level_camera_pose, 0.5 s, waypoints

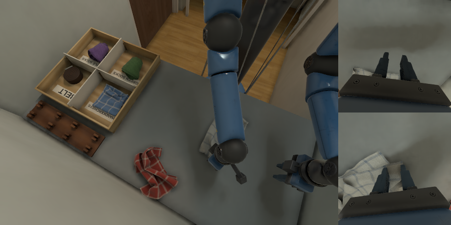R 158 711 80, 0 100 0, -74 0 -67, 31. L 361 640 26, -7 100 5, -50 0 -87, 31. Base. Camera 731, -4 93 37, 100 4 0
R539678270500600500426500433031 L590660256493600505450500413031 B500500500

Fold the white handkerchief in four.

R540679270500600500426500433031
